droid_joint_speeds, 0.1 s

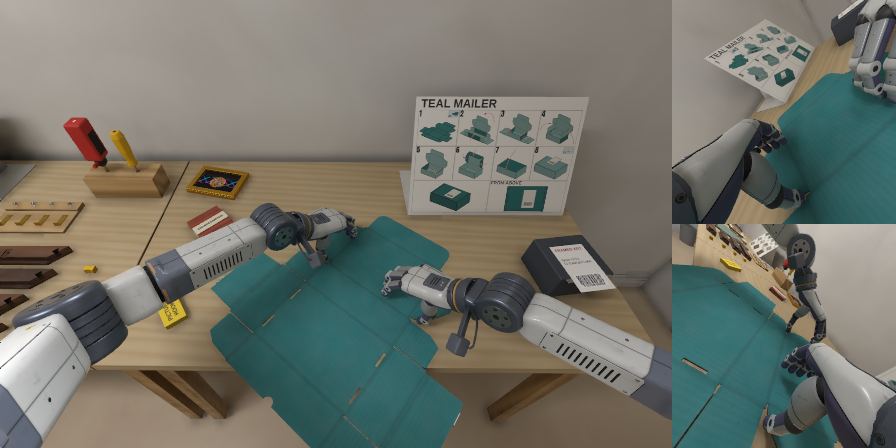R joints 22 54 -54 112 51 -31 -2, 465 -141 25, 15 19 -97, 63 74 24, 73, tips 15 1 124, 21 90 126, 4 89 125, -12 90 122, -27 91 108. L joints 49 24 -70 76 57 -31 -3, 623 -4 26, 16 -19 -97, -62 74 -25, 71, tips 15 -3 124, 21 -89 126, 4 -90 125, -12 -90 122, -28 -91 108. Torso joints 692. Base. Head 0 48. Camera 127 0 652, 67 0 -74, 0 -100 0

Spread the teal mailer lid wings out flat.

[0.31, -0.17, -0.12, -0.37, 0.38, -0.02, -0.33, 0.23, 0.005, 0.013, 0.005, 0.000, 0.000, 0.000, 0.000, 0.000, 0.000, 0.000, 0.000, 0.000, 0.000, 0.000, 0.000, -0.01, 0.35, -0.14, 0.32, 0.03, 0.11, 0.12, 0.21, 0.000, 0.000, 0.000, 0.000, 0.000, 0.000, 0.000, 0.000, 0.000, 0.000, 0.000, 0.000, 0.000, 0.000, 0.000, 0.003, 0.000, 0.000, 0.00, 0.00, 0.00]
